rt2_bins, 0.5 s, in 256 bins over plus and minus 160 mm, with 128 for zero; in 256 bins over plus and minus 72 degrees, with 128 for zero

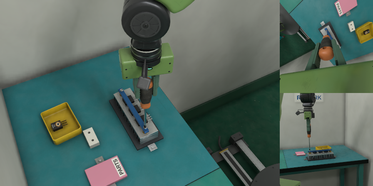R 695 73 215, 0 0 -100, 94 35 0, 31. Base. Camera 625 533 769, 12 -64 -76, -99 -17 -1

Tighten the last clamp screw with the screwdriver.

0 128 128 128 128 128 87 252 128 128 128
